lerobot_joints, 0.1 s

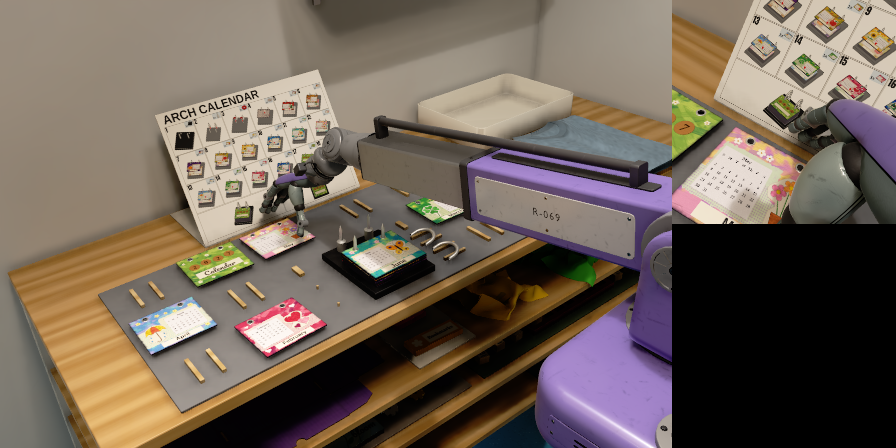R joints 2 81 247 29 -45 -12, 881 69 52, 1 36 -93, 100 5 4, 93, tips 15 -16 119, 21 109 116, 4 111 119, -12 111 116, -28 107 95. Torso joints 687. Base. Camera -208 730 785, 69 -51 -51, -62 -78 -6
{"j1.pos": 1.8, "j2.pos": 80.8, "j3.pos": 246.8, "j4.pos": 28.7, "j5.pos": -44.8, "j6.pos": -12.2, "grip.pos": 100, "thumb_x.pos": 15.2, "thumb_y.pos": -15.8, "thumb_z.pos": 118.7, "index_x.pos": 20.8, "index_y.pos": 109.3, "index_z.pos": 116.2, "middle_x.pos": 3.8, "middle_y.pos": 111.1, "middle_z.pos": 119.5, "ring_x.pos": -12.4, "ring_y.pos": 111.3, "ring_z.pos": 116.4, "little_x.pos": -27.9, "little_y.pos": 106.5, "little_z.pos": 95.0, "t1.pos": 687.3, "forward.pos": 0.0, "left.pos": 0.0, "turn_left.pos": 0.0}

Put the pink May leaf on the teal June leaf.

{"j1.pos": 1.9, "j2.pos": 79.4, "j3.pos": 249.5, "j4.pos": 30.0, "j5.pos": -43.9, "j6.pos": -14.0, "grip.pos": 100, "thumb_x.pos": 15.1, "thumb_y.pos": -15.9, "thumb_z.pos": 118.6, "index_x.pos": 20.7, "index_y.pos": 108.4, "index_z.pos": 116.5, "middle_x.pos": 3.7, "middle_y.pos": 111.2, "middle_z.pos": 119.5, "ring_x.pos": -12.5, "ring_y.pos": 111.3, "ring_z.pos": 116.4, "little_x.pos": -27.9, "little_y.pos": 106.6, "little_z.pos": 94.9, "t1.pos": 687.3, "forward.pos": 0.0, "left.pos": -0.2, "turn_left.pos": 0.0}
